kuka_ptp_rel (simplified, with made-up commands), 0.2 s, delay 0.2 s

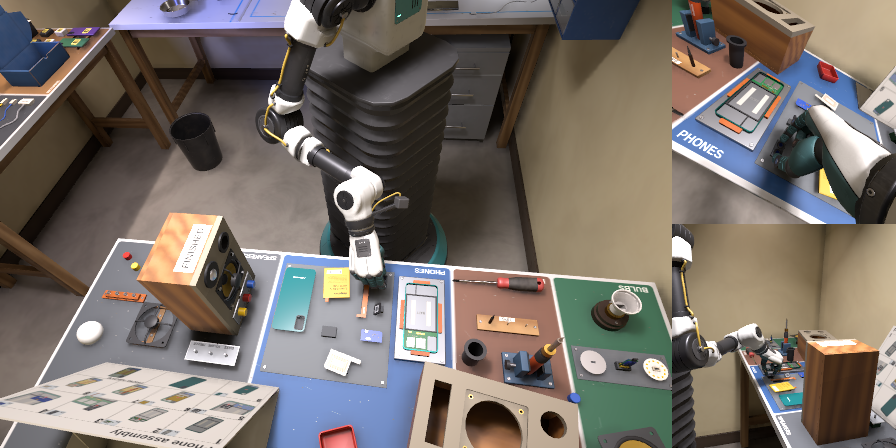R joints -23 21 112 -7 -56 67, 344 -356 29, 19 18 -97, 70 -72 0, 10, tips 15 30 124, 15 66 126, 7 43 75, -9 40 66, -21 39 59. Torso joints 399. Base. Camera 650 -675 867, -49 33 -81, 66 75 -9

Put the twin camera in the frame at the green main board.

GRIP(2.4)
SET_thumb({thumb_x 0.1, thumb_y 3.0, thumb_z 0.2})
SET_index({index_x -1.3, index_y 2.5, index_z 0.3})
